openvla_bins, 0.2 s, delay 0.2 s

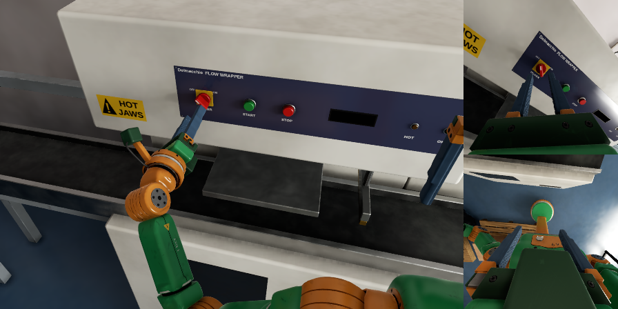R 283 55 415, 1 74 67, 97 16 -19, 80. L -77 -76 703, 23 -66 72, 68 -42 -60, 32. Camera 1677, -1 -74 -67

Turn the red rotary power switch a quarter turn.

128 128 128 128 128 128 255 130 122 134 127 127 129 102
